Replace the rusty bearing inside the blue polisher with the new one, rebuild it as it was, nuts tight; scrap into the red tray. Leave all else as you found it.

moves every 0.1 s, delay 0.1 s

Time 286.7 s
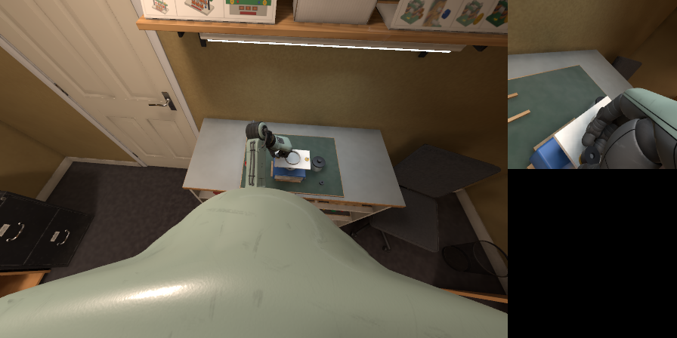C562 R530686371500600499593500536023t519535648i531577649m508577650r487550569e500660277

R501499498501462500500
R501499499501462500500t499500500
R500500500500464500500t500499500m500501500r500499503
R500501500500465500500i500501500r500499506
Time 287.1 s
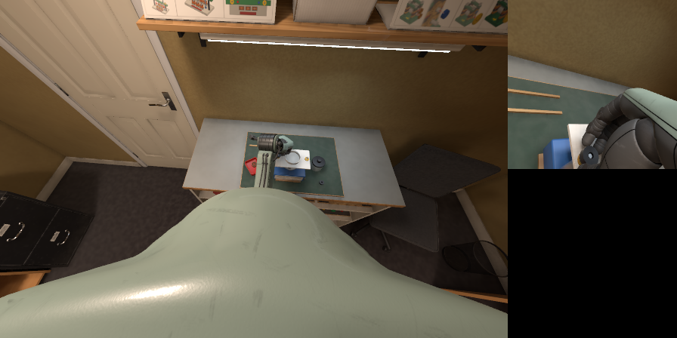C562 R530686371500600499560500580023t519535649i531577649m508578650r487550570e502662267

R501500500501465501500r500499506
R501499499501466501500
R501500499501466500500
R501500500500465500500r500499501
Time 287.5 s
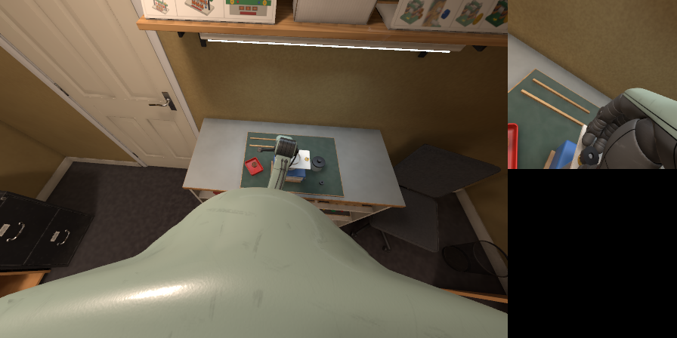C562 R530686371501600500511500599025t519534649i531577649m508578650r487549576e505662266

R501500501500464501500i500501501r500499502
R501500501500463501500r500500503
R501500500500462500500
R501499500500460500500
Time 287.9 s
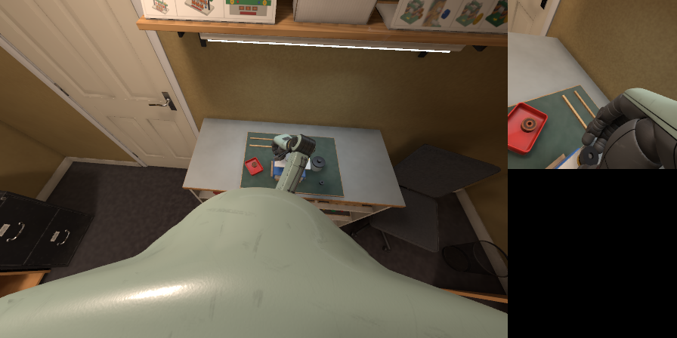C562 R531686371501600500456500590026t519533649i531579650m508578650r487549579e512660274

R500499500499458501500i500496500m500497500r500500501
R501500500499459501500i500494500m500495500
R501500501499473500500i500494500m500495500
R500499500499504500500t500501500i500498500m500499500
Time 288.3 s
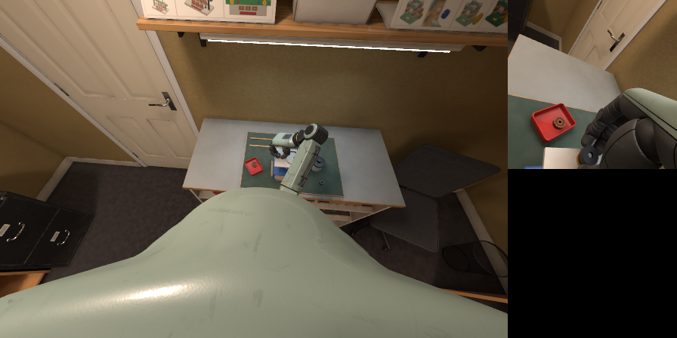C562 R531686371500600501416500554022t519534649i531574651m508574650r487549579e520654286

R499500499499529500500t501509498i499495498m500497498r500500499
R499500498500540500500t502520494i498491496m499493496r500500496
R500499499501542500500t503527491i498487495m499489495
R500499500501541500500r500500496
